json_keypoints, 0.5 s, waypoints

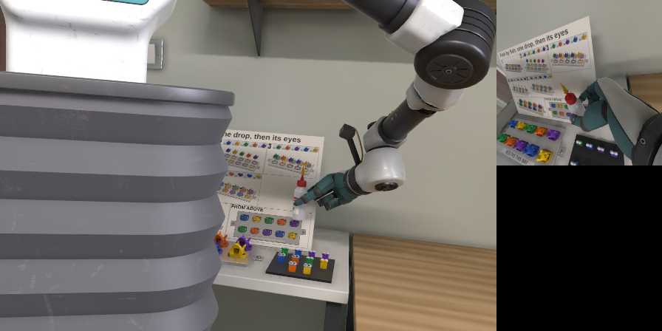R 371 -441 128, 38 74 -56, 89 -46 0, 14, tips 15 27 124, 15 67 125, 7 45 63, -10 43 56, -22 42 51. Base. Camera -596 -82 336, 96 -23 -13, -22 -97 6
{"arm": {"points": [325.4, -529.6, 195.2, 355.6, -433.6, 127.7, 385.7, -449.1, 127.6], "thumb": [15.1, 27.0, 124.4], "index": [15.0, 66.6, 125.4], "middle": [6.6, 45.1, 62.5], "ring": [-9.7, 42.7, 56.3], "little": [-21.7, 41.7, 51.0]}, "base": [0.0, 0.0, 0.000]}

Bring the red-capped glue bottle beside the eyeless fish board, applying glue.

{"arm": {"points": [326.8, -525.1, 197.8, 363.3, -432.6, 129.8, 381.0, -441.8, 129.7], "thumb": [15.3, 37.1, 122.1], "index": [16.3, 57.5, 123.1], "middle": [6.6, 45.2, 62.6], "ring": [-9.9, 42.1, 56.7], "little": [-21.3, 41.7, 51.0]}, "base": [23.0, 126.0, -0.012]}
